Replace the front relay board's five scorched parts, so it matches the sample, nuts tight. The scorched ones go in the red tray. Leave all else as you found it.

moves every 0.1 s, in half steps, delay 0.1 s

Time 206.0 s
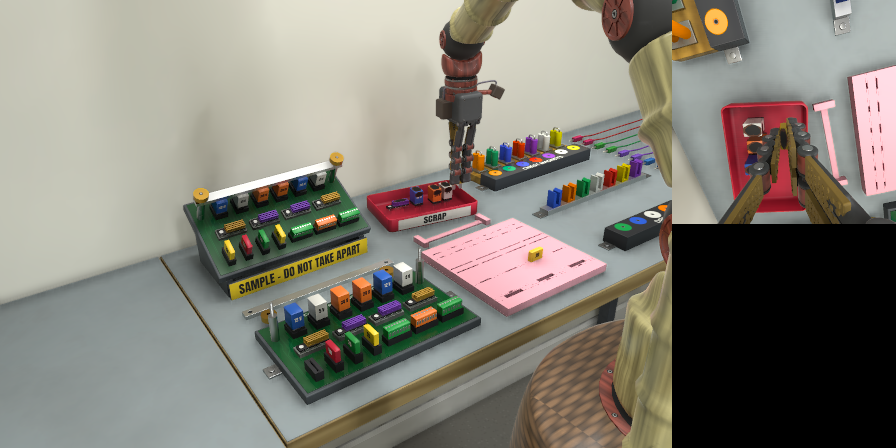C527 R558625545500600499532500405007e572508452

R499496494
hold
hold
hold
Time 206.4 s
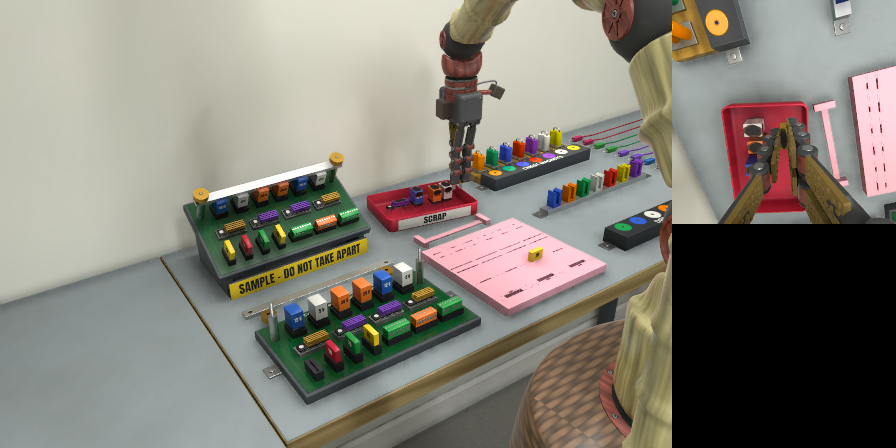C527 R558624545500600500532500405007e572508451

R496496495
hold
R496496495
hold
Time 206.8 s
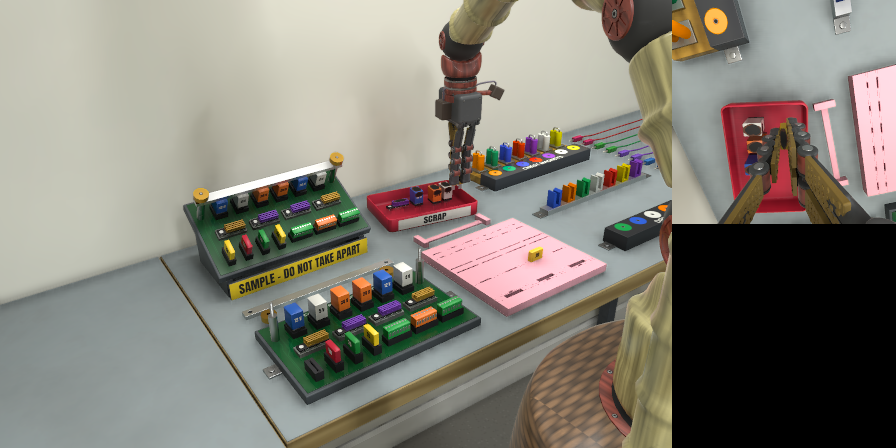C527 R557625545500600500532500405007e572508451

hold
R500516497
R500538497
R499552494
R500548497
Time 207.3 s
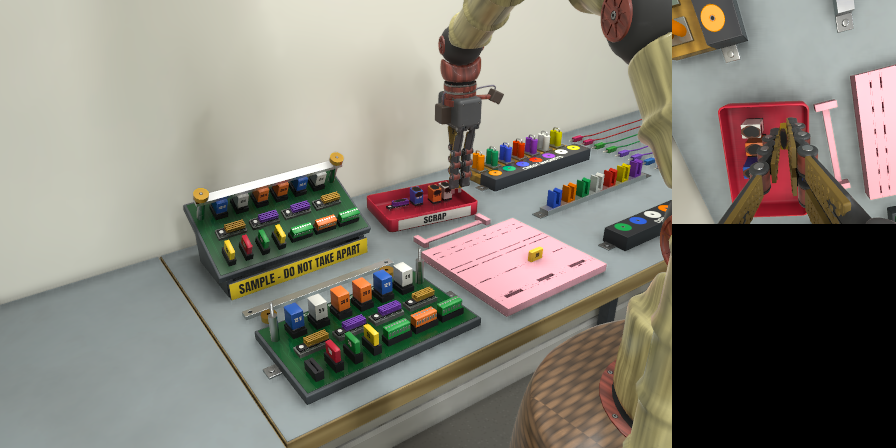C527 R557628545500600500532500405007e571510452

R500534497
R499518494
R500504497
hold
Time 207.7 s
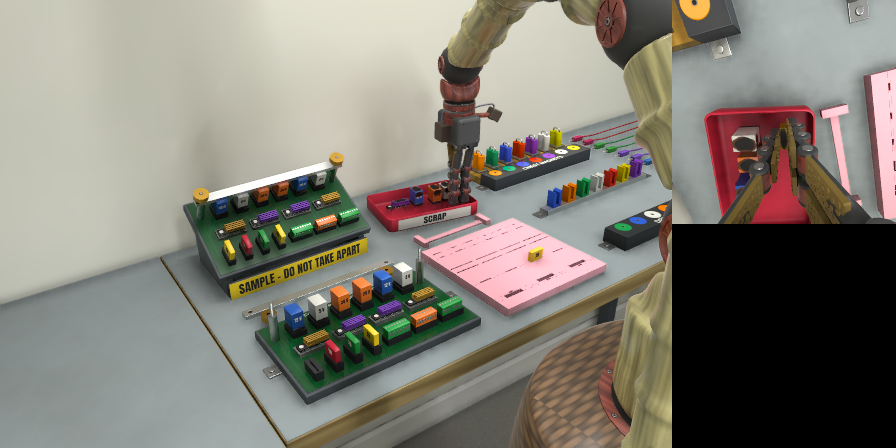C527 R557636545500600500532500405007e571514454

hold
R500498497500500500512
hold
hold
hold
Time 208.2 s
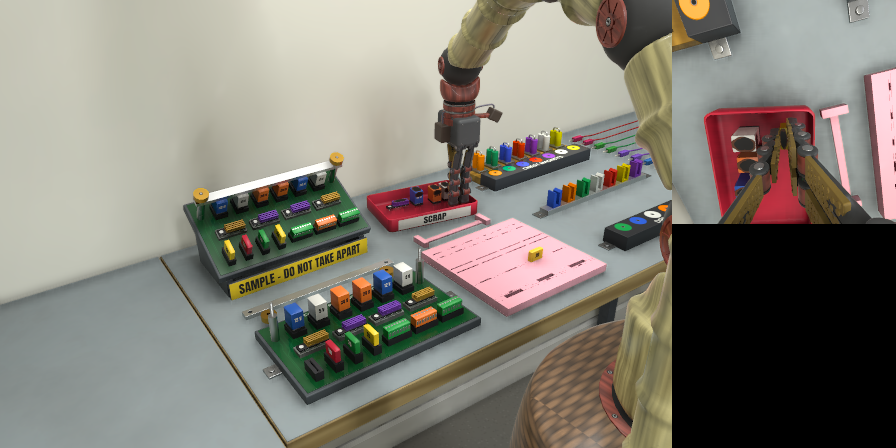C527 R557636545500600500532500405007e571514454

hold
hold
hold
hold
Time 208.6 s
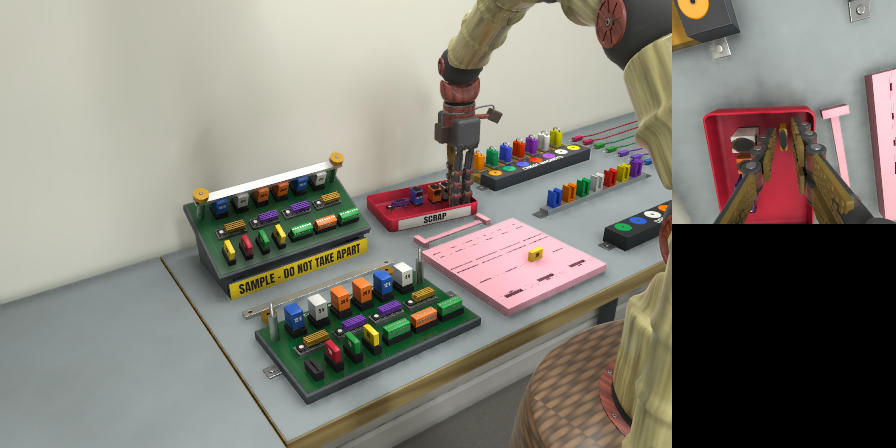C527 R557637545500600500532500405019e571514454

R498492496
R500474497
R501452493
R510438475501498498500
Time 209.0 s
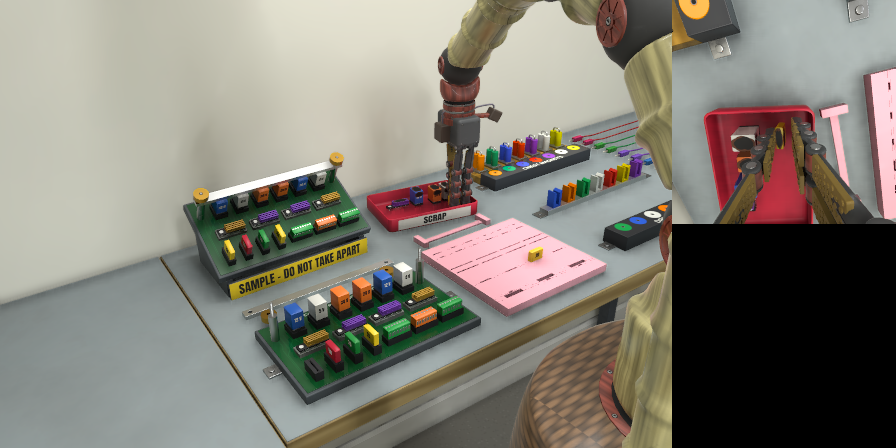C527 R557636545500600500532500405019e571514454

R518440448500496500500
R530450419500494500500
R539462401500492500500
R545476388498488499500
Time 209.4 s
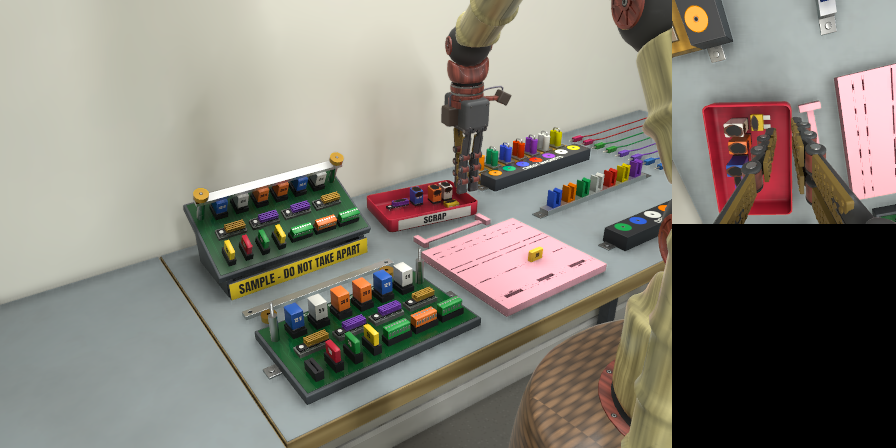C527 R560625536500600501534501406019e573501446

R543484386497488500500
R543492386497488500500
R543498386498488499500
R543504386498486499500
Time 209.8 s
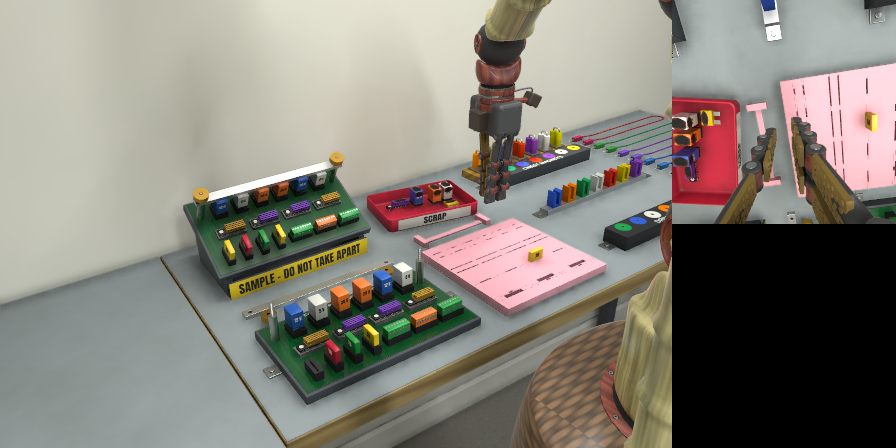C527 R569622514499600501542501409019e578487431

R542508388498488499500
R541516395497490500500
R536522409498492499500
R525526436498496499500
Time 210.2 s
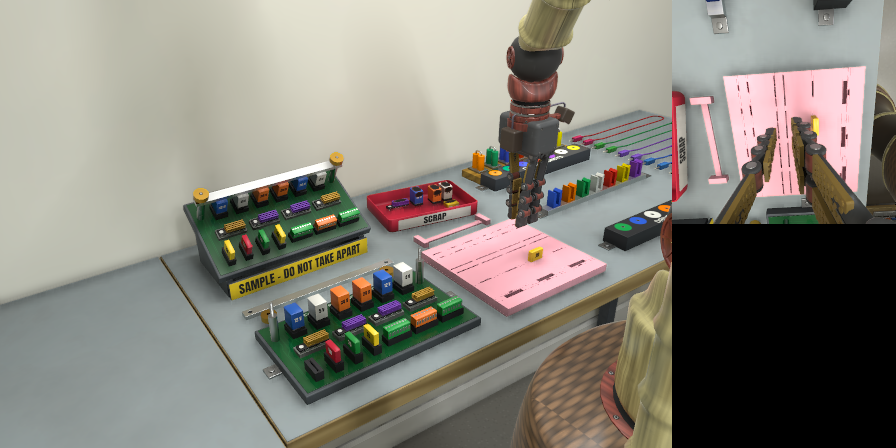C527 R578624492500600501549501413019e582479419

R512524461
R504514485
hold
hold
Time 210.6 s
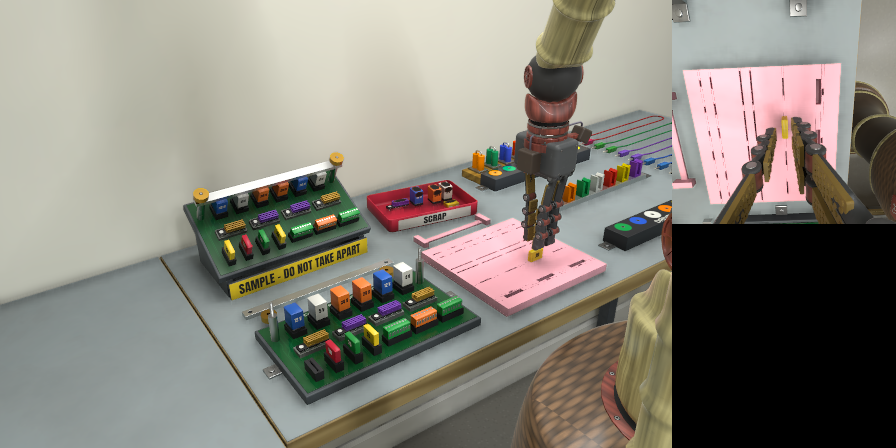C527 R582629483500600500551500414019e584479416

hold
hold
hold
R500506497
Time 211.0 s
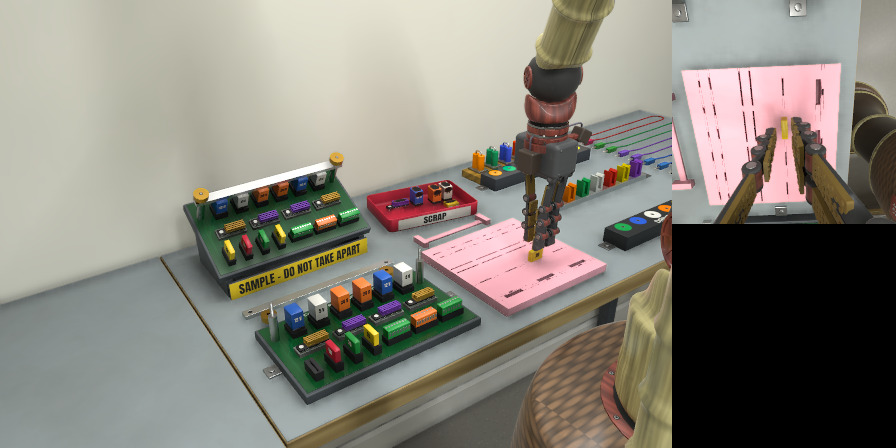C527 R582629484500600500550500414019e584479416

R500516497
R501526496
R500526497
R500522497
